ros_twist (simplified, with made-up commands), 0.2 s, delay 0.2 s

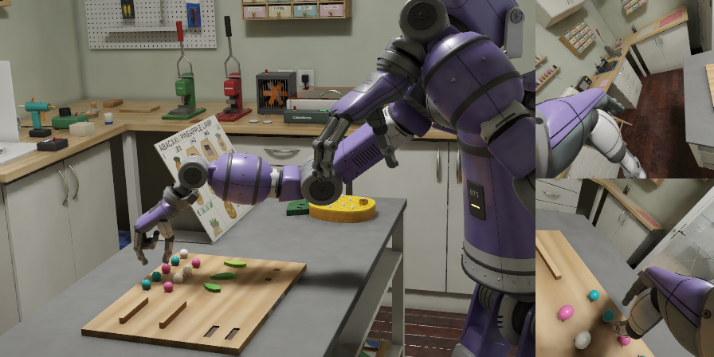R 578 -474 924, -1 0 -100, 95 -31 -1, 19, tips 15 23 125, 15 70 125, 7 44 75, -10 40 66. L 427 234 1281, 0 0 -100, -100 0 0, 96, tips 15 12 123, 21 -106 124, 4 -106 125, -13 -107 122. Base. Camera 954 1235 1569, -35 -90 -26, -93 37 -4

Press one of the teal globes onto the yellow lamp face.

right_twist: {linear: {x: 0.003, y: 0.015, z: -0.016}, angular: {x: 0.00, y: -0.01, z: 0.03}}
right_gripper: {position: 0.019}
right_thumb: {thumb_x: 0.000, thumb_y: 0.000, thumb_z: 0.000}
right_index: {index_x: 0.000, index_y: 0.000, index_z: 0.000}
right_middle: {middle_x: 0.000, middle_y: 0.000, middle_z: 0.000}
right_ring: {ring_x: 0.000, ring_y: 0.000, ring_z: 0.000}
left_twist: {linear: {x: 0.000, y: 0.000, z: 0.000}, angular: {x: 0.00, y: 0.00, z: 0.00}}
left_gripper: {position: 0.096}
left_thumb: {thumb_x: 0.000, thumb_y: 0.000, thumb_z: 0.000}
left_index: {index_x: 0.000, index_y: 0.000, index_z: 0.000}
left_middle: {middle_x: 0.000, middle_y: 0.000, middle_z: 0.000}
left_ring: {ring_x: 0.000, ring_y: 0.000, ring_z: 0.000}
cmd_vel: {linear: {x: 0.000, y: 0.000}, angular: {z: 0.00}}
